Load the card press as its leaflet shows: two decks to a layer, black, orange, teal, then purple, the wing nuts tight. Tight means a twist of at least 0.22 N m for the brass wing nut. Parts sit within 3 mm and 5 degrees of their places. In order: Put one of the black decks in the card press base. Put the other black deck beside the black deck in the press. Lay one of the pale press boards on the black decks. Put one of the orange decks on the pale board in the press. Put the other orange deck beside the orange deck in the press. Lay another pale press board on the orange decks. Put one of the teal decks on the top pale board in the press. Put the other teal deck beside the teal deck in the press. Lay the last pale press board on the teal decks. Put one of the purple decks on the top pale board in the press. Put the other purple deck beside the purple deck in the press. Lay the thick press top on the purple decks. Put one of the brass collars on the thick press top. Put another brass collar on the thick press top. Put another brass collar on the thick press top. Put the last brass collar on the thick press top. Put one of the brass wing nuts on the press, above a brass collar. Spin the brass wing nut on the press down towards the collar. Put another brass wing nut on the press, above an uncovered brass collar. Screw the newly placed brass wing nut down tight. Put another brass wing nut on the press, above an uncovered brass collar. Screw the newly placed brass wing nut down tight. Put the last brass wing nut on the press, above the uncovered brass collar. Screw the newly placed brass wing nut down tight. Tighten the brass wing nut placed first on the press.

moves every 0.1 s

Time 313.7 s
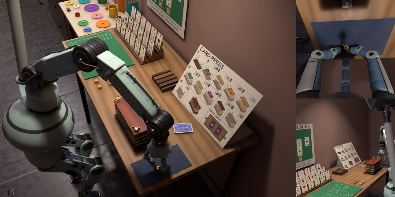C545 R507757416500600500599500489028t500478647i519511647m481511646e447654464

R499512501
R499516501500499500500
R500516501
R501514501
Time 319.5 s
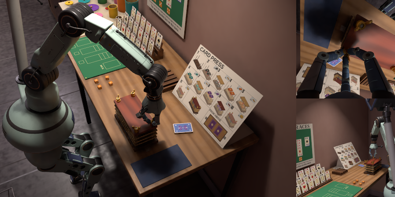C545 R502734453498600501466499594010t500489646i513507646m488507646e434632488

R500501500500510500500
R500501500500521500500
R500501500500532500500
R500501500500541500500
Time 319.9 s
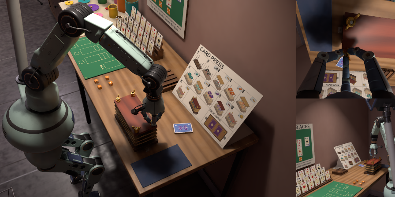C545 R502734453499600501502499600010t500489646i514506646m489508646e434632488

R500501500500544500500
R500501500500543500500i486497493m510495495
R500501500500537500500
R500501500500527500500
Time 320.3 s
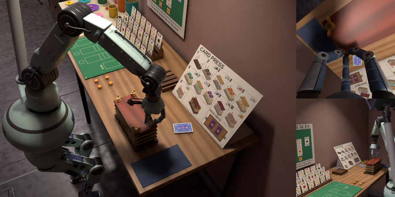C545 R502734453500600502557499582010t500489646i514506646m489507646e433632487

R501501500500515500500
R501501500
hold
hold
hold
